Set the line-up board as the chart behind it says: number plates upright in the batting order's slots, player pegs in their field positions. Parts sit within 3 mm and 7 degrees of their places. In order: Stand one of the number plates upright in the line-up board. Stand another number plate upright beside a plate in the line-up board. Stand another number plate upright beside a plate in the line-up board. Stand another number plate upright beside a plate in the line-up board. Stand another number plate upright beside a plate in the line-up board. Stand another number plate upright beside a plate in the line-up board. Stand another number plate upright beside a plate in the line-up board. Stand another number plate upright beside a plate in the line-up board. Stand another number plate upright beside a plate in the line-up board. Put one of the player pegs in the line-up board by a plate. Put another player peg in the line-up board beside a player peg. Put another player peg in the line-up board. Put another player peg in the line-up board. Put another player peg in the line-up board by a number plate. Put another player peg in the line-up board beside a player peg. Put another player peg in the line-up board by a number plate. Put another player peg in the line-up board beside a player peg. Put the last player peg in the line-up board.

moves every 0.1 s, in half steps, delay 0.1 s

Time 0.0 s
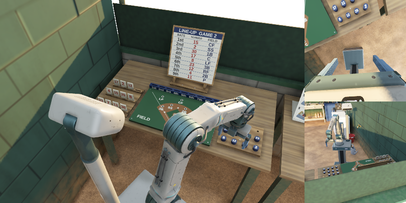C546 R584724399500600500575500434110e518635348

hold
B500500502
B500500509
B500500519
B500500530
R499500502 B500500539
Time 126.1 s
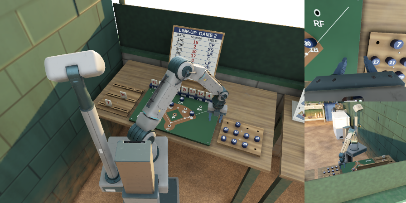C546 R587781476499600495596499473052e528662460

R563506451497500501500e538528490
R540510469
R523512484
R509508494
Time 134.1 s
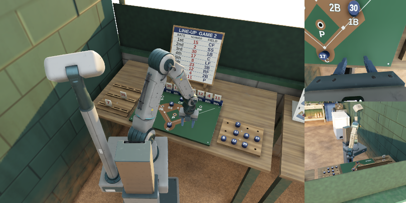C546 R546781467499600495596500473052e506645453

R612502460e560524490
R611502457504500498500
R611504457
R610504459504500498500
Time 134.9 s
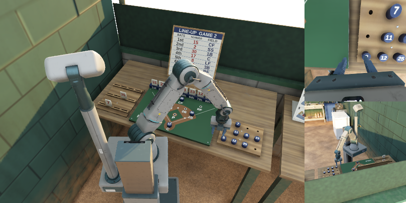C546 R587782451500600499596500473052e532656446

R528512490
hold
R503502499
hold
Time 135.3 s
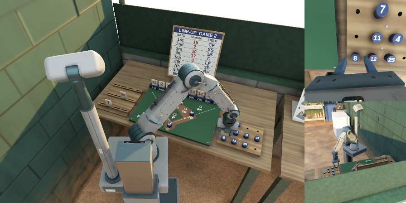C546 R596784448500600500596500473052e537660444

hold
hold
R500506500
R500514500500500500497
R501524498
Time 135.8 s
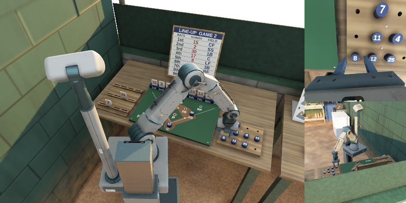C546 R596784448501600500596499473052e537660444

R501530498
R498526499
R499518502
hold
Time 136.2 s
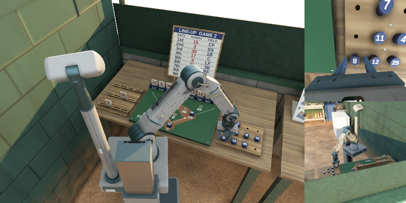C546 R596790447500600500596499473049e540663445

hold
hold
R498500499500500500460
R500500500500500500460
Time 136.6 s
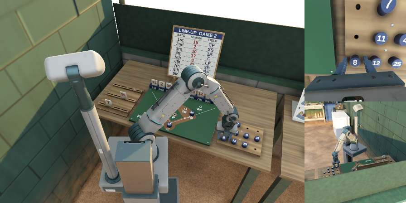C546 R596791447500600500596499473049e540663445

R500500500500500500465
hold
R498492499
R500480500
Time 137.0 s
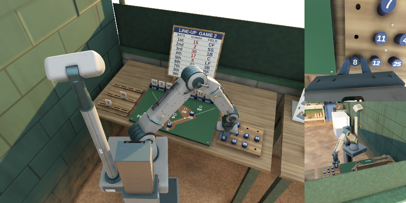C546 R596791447500600500596499473030e540663445

R495460504
R487436515
R469436535
R445456559
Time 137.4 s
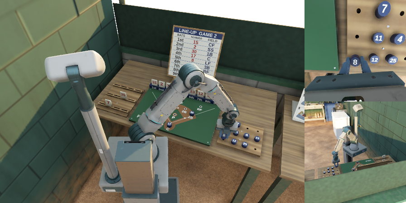C546 R595783448501600500596499473030e536659444

R427484579
R421496587
R421500587
R423500585e447490542
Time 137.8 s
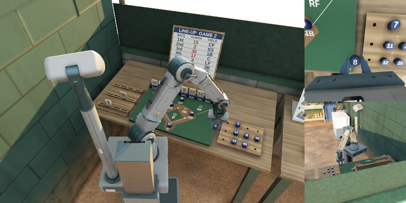C546 R583778463501600499596499473030e525653450

R423500585
R423500585
R423500585
R423500585
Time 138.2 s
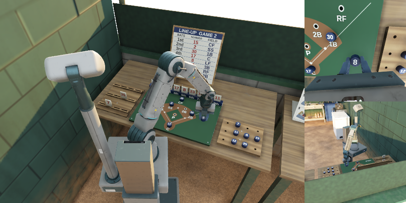C546 R567778480501600500596499473030e514651458

R423500585
R423500585
R423500585
R423500585
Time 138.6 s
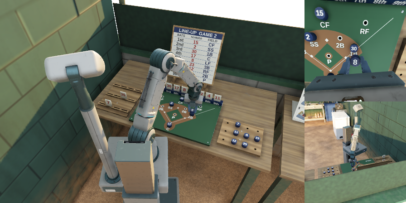C546 R552778497501600500596499473030e505651464

R423500585
R423500585
R423500585
R424500584
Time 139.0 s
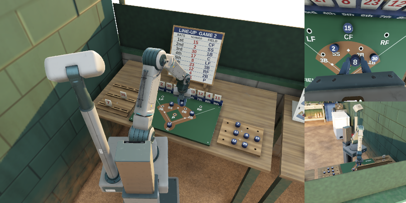C546 R536778514501600500596499473030e495653471

R425500585
R423500585
R423502585
R424504584
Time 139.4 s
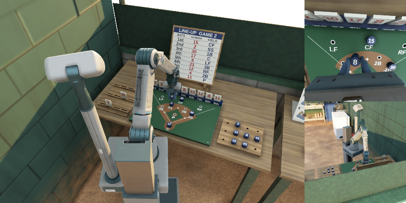C546 R521778532501600500596499473030e486657478

R436514573
R453530555
R473540530e483534532
R488536514
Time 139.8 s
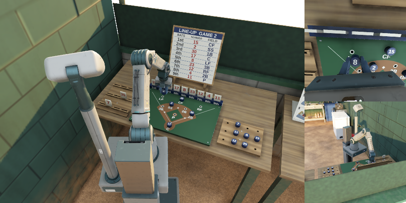C546 R508781546501600500596499473030e479664486

R498522503
hold
R501502498
hold
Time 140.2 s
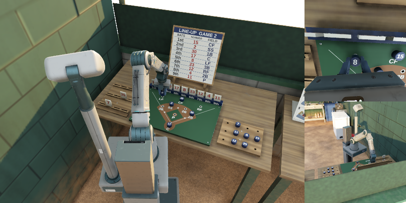C546 R506786548501600500596499473030e478667489

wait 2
R501502498
R500504500
R500508500
R500510500
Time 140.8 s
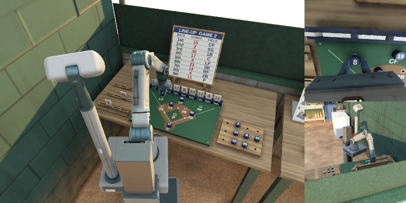C546 R506786548501600500596499473030e478668489

R501512498
R500512500
R500512500
R500514500
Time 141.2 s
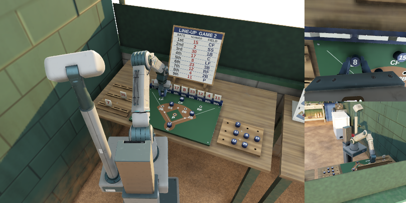C546 R506789548501600500596499473030e479669490

R500512500
R500510500
R500506500
hold
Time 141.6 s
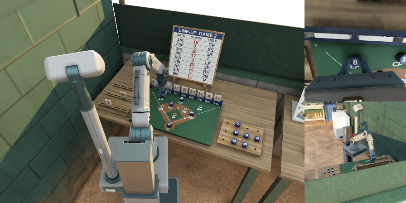C546 R506791548501600500596499473030e479670491

hold
R500502500500500500522
hold
hold
hold
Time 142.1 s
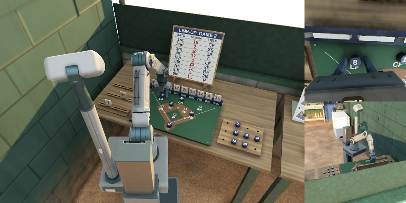C546 R506792548501600500596499473052e479670491

R500496500
R500484500
R505468496
R520448485
R540442469
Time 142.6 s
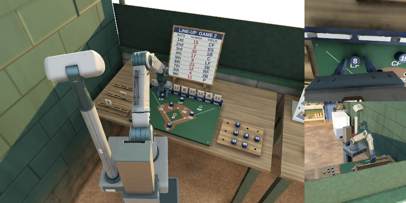C546 R507789548501600500596499473052e479669490

R568460450
R587484436
R599500429
R599500429
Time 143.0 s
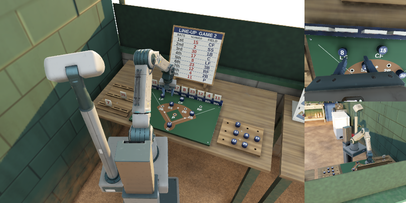C546 R518781539501600500596499473052e485662483

R597502428
R596500430
R597500428
R597502428
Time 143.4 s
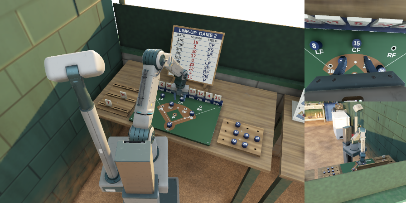C546 R538781524501600500596499473052e497659478

R597502428
R596502430
R597500428
R597500428e553510478
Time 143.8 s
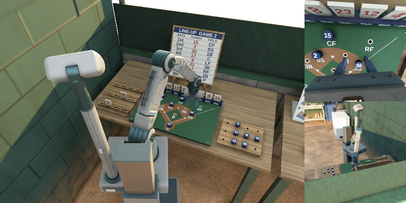C546 R555781512501600500596499473052e509659472

R597500428
R596502430
R599500429
R597502428
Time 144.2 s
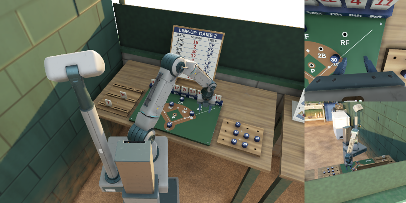C546 R577781496501600500596499473052e520661467

R597502428
R597500428
R599500429
R597500428
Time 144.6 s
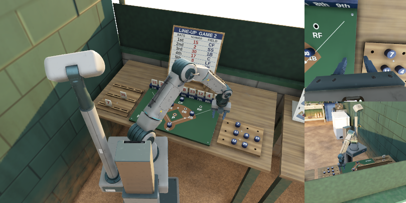C546 R594782483500600500596500473052e532665460

R597502428
R597502428498500499500
R597502428
R597500428
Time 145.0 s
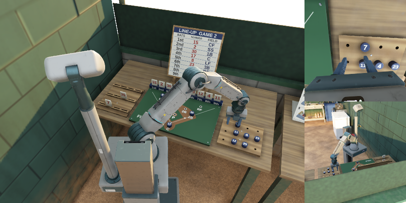C546 R614782468500600500596500473052e545673453

R597500428
R593500430
R582504440
R567506451
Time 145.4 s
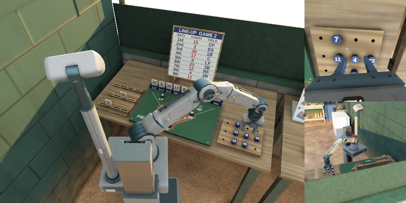C546 R635782452500600499596500473052e556684444

R544510467
R525510481
R510506492
hold
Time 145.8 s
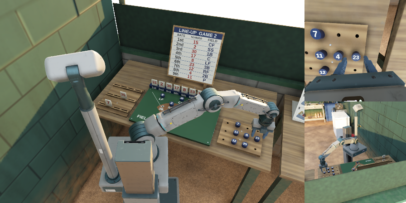C546 R645784445500600499596500473052e563694439

R501500503
hold
hold
hold
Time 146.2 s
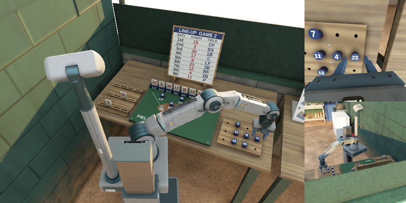C546 R646784445500600499596499473052e563695439

R499506502
R499514502500500500497
R499526502
R499532502
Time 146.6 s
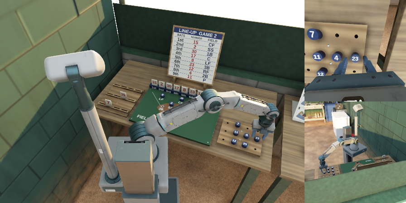C546 R646785445500600499596499473049e563696439

R499528502
R500518500
hold
R500502500
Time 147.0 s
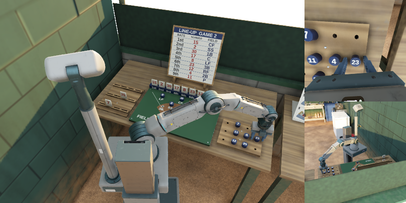C546 R646791445500600499596499474049e564698439

hold
R500500500500500500460
R500500500500500500460
R500500500500500500460
hold
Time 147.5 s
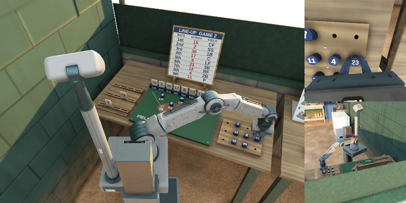C546 R646791445500600499596499474030e564699439

R500494500
R500480500
R492458504
R480434511
R457434524
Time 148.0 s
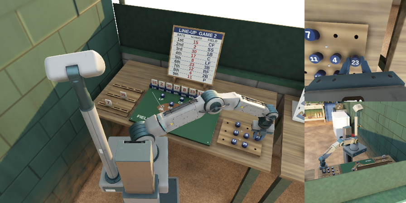C546 R646787445500600499596499473030e563696439

R427458540e446416536
R405484551e438418545
R396496557
R396498557
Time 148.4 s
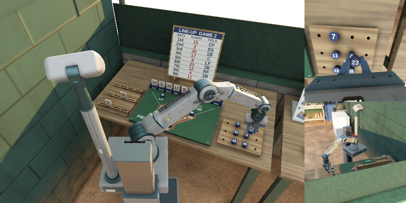C546 R633778452501600499596499473030e553680445

R397500556
R398500557
R398500557
R398498557
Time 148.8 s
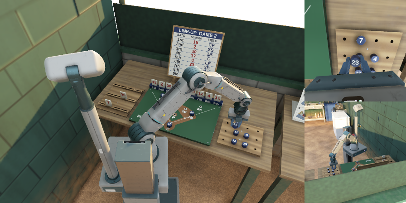C546 R615778462501600499596499473030e541668452

R397498556
R397500556
R398500557
R398500557
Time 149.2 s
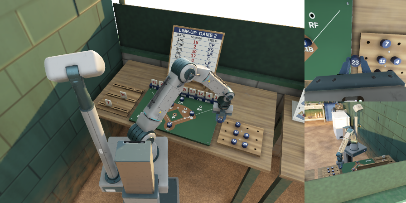C546 R592778475501600499596499473030e529660456

R398500557
R397500556
R397500556
R397500556e438484523
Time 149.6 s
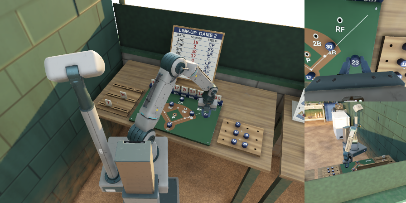C546 R571778486501600499596499473030e517654461

R398500557e438486523
R398500557e440488520
R400500555e443490517
R398498554e441492516
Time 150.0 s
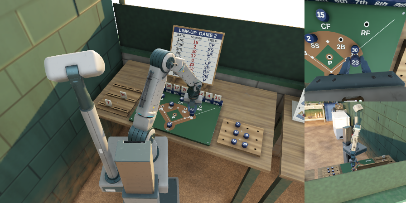C546 R551778498501600499596499473030e504651465

R397500556e443496517
R398500557e443498517
R398500557e443500517
R400500555e443502517
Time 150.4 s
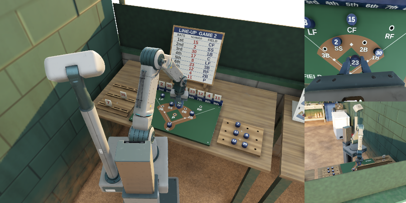C546 R533778508501600499596499473030e492650468

R400502555
R412512547
R434530537
R461538522
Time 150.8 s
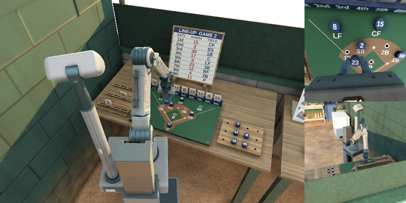C546 R511779520501600499596499473030e481652472

R483534510
R493522503
R500510500
hold
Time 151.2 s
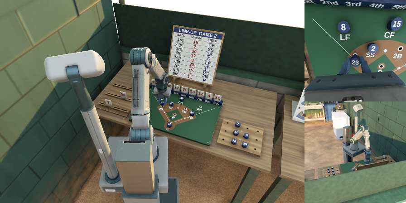C546 R505785523501600499596499473030e480655477

hold
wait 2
R502502501
R502506504502500501500
R502510504
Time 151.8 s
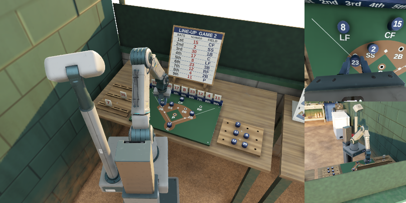C546 R506786523501600499596499473030e480656477

R502512501
R500512500
R500512500
R500512500
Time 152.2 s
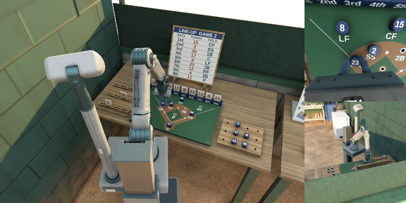C546 R506788524501600500596500473030e481657479

R500512500
R500512500
R500512500
hold
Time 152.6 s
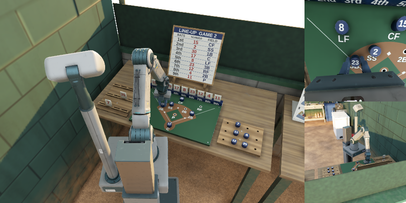C546 R506790524500600500596500473030e482658480

R502504501
hold
hold
R500500500
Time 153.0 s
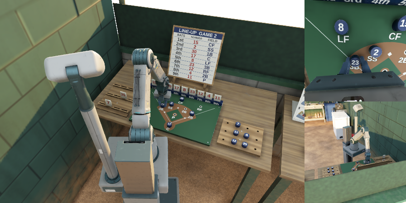C546 R506791524501600500596499473030e482659481

hold
hold
hold
R500500500500500500522
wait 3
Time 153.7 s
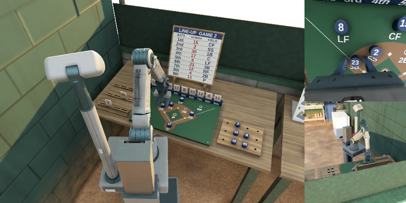C546 R506791524501600500596499473052e482659480

R500498500
R500486500
R505470496
R519450486
R536444472
